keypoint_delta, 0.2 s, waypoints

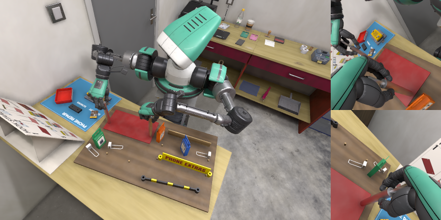R -253 641 568, 1 100 0, -27 0 -96, 14, tips 15 35 124, 24 63 125, 6 64 126, -10 40 62, -21 40 56. L -17 633 487, 1 100 0, 75 -1 -66, 14, tips 17 -33 124, 24 -61 125, 7 -61 125, -9 -40 62, -21 -39 56. Base. Camera 808, 6 75 65, 100 -8 0

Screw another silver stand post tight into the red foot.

R503498500517501490480501502t500498500i501500500m501501500r500500501l500500501 L500499500485501487513500516t500502500i499500500m500500500r500500501l500500501 B500500500
